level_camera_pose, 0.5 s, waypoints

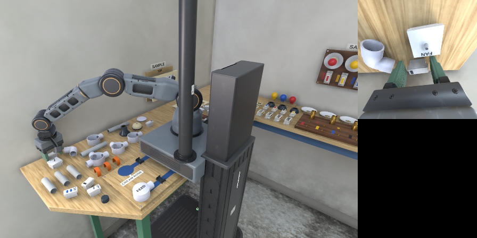R -587 595 785, -12 99 8, -51 0 -86, 54. Base. Camera 626, 0 46 89, 100 0 0
R353649446488599508449500414054 B500500500

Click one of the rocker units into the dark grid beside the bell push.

R353649446488599507449500414032
